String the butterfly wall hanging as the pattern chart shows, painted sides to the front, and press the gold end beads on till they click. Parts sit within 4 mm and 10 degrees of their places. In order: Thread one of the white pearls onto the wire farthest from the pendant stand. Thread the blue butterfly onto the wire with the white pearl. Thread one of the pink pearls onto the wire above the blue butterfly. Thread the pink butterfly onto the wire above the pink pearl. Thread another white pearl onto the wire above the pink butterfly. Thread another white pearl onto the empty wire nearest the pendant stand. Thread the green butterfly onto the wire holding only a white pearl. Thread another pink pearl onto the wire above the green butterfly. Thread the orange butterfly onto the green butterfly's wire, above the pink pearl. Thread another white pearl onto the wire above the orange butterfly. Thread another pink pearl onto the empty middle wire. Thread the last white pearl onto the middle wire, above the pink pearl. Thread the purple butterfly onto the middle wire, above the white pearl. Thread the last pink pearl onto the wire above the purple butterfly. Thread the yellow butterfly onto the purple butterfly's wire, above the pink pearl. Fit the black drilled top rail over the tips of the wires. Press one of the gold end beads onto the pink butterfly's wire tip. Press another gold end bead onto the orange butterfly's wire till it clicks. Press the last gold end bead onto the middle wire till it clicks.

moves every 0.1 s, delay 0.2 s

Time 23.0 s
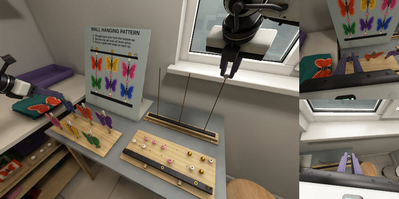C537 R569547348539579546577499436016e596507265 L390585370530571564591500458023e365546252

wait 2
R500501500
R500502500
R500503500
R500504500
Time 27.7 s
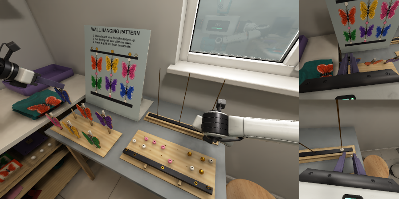C537 R573615331539579547577500436028e609539264 L395573376530571564591500458008e367540259

R532510467e528501468 L537474492
R532510468 L543477490
R529510471 L546480489
R526509474500500499500 L547482489499500500500
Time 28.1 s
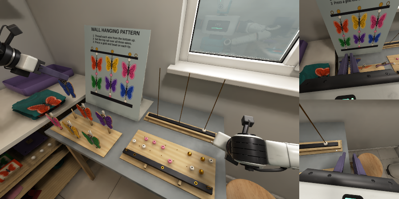C537 R587619316539579548578500437028e622539249 L410561372530571564591500458008e367537262

R519506481 L547484489
R513504488 L547485489500500500500
R506502494 L547485489
L548486488
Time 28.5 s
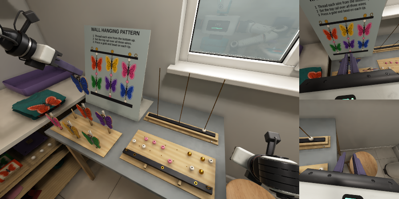C537 R595622307539578548578500437028e628541238 L431553368529571564591500458008e370531268

L548487488
L548486488
L548487487
L548487487e522474520
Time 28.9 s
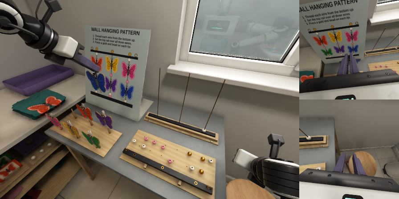C537 R596622306539578548578500437028e628541237 L453547362529571564591500458008e376523276

L548487488e526471519
L548487487e529472519
L548488487e531473518
L548488487
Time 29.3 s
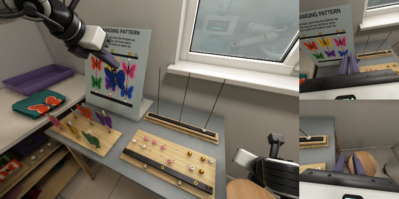C537 R596622307539578548578500437028e628540237 L474541356529571564591500458008e387510285

L548488486
L548488486499500500500
L547488486
L548488485e541477506
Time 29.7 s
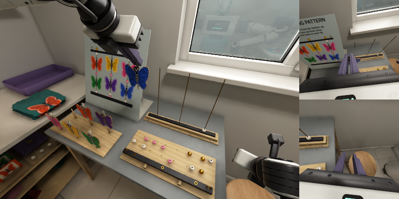C537 R596622307539578548578500437028e628541237 L496536350529572563591500459008e404499292

L548489485e542478503
L547488485
L547488485
L547488484
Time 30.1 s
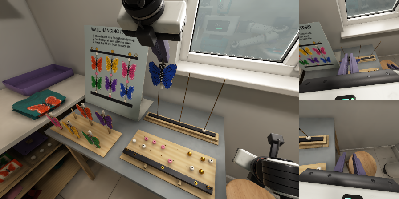C537 R596622307539578548578500437028e628541237 L517531344528572563591500459008e423490295

L547488483
L546487483
L543488483
L538490485e537493487
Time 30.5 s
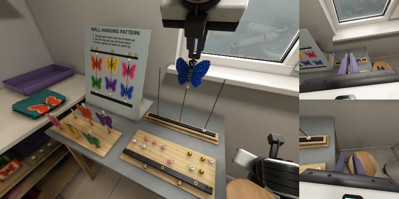C537 R596622307539578548578500437028e628541237 L538526336528572563591500459008e444485293

L527493489
L517495493
L508497497
hold
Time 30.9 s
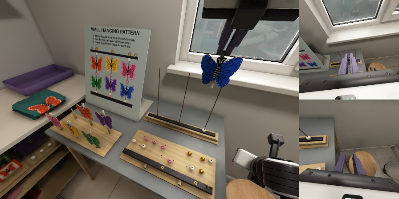C537 R596622307539578548578500437028e628541237 L551522331529572563591500459008e457483289

hold
hold
Le501504504
Le503511511
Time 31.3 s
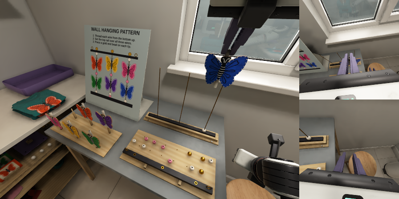C537 R596622307539578548578500437028e628540237 L552522331529572563591500458008e457483289

Le504516515
Le505518515
L502500502e507516512
L506500506e509510506
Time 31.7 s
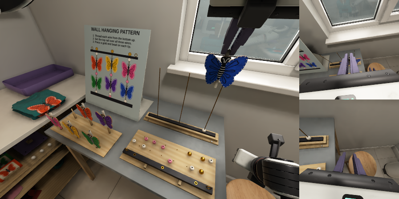C537 R596622307539578548578500437028e628541237 L551522331529572563591500458008e459489294

L512501512
L520501520
L526501526
L529500528
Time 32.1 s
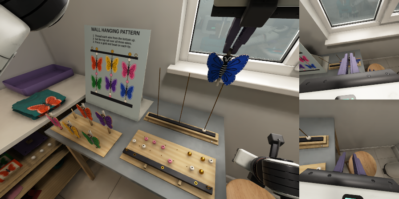C537 R596622307539578548578500437028e628541237 L557522336529572563591500458008e465493295

L527500526
L520500519
L512499512
L505499506
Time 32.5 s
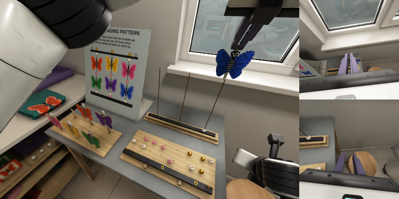C537 R596622307539578548578500437028e628541237 L568523347529572563591500458008e478498291

hold
hold
hold
L500501500
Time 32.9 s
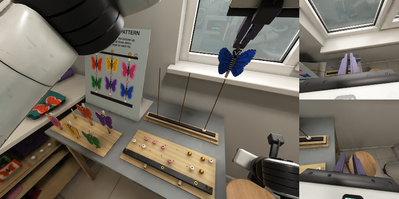C537 R596622307539578548578500437028e628541237 L569522349529572563591500458008e480498291

L500502500
L500503500
L500504500
L500505500
L500504500
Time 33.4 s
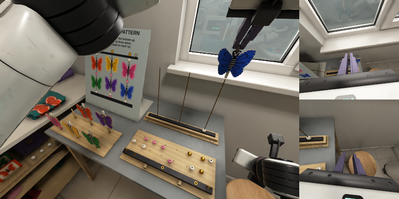C537 R596622307539578548578500437028e628541237 L569523349529572563591500458008e480499291

L500503500
L500502500
L500501500
hold
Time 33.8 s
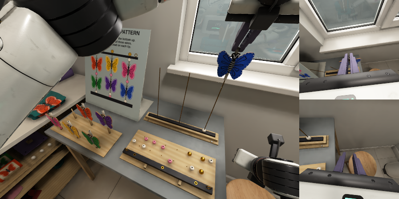C537 R596622307539578548578500437028e628541237 L569525349529572563591500458008e479499292

hold
L500507500
L500516500
L500526500
L500535500
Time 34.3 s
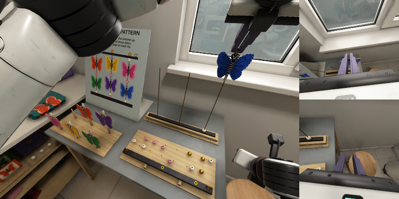C537 R596622307539578548578500437028e628541237 L569528349529572563591500458008e478500293

L500541500
L500544500
L500544500
L500544500
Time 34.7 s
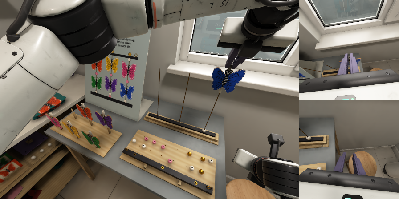C537 R596622307539578548578500437028e628541237 L569544349529572563591500458008e475506299

L500544500
L500544500
L500543500
L500543500
